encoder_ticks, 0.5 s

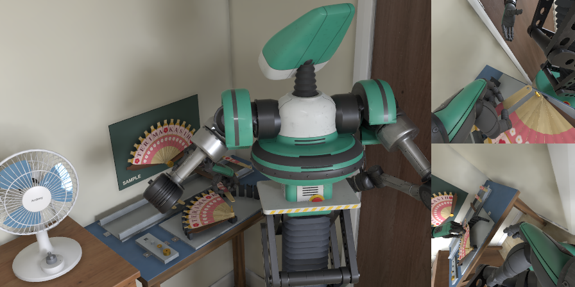R joints -55 24 5 134 80 -49 25, 180 -85 108, -17 96 -23, 85 2 -52, 96, tips 15 -12 123, 21 106 124, 4 106 125, -13 107 122, -28 104 102. L joints -28 47 8 126 75 -70 -59, 276 237 77, -1 0 -100, -28 96 0, 9, tips 18 -29 107, 18 -63 109, 7 -43 68, -10 -42 61, -21 -40 56. Torso joints 337. Base. Camera -1293 283 1015, 91 -1 -42, -4 -100 -6
1420,2317,2103,3571,2956,1491,2338,96,15,-12,123,21,106,124,4,106,125,-13,107,122,-28,104,102,1734,2578,2140,3477,2905,1246,1379,9,18,-29,107,18,-63,109,7,-43,68,-10,-42,61,-21,-40,56,337,0,0,2048

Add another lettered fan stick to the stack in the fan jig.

1420,2317,2103,3571,2956,1491,2338,96,15,-12,123,21,106,124,4,106,125,-13,107,122,-28,104,102,1718,2575,2139,3485,2903,1249,1371,5,17,-31,105,18,-59,107,7,-43,68,-10,-42,61,-21,-40,56,337,0,0,2048
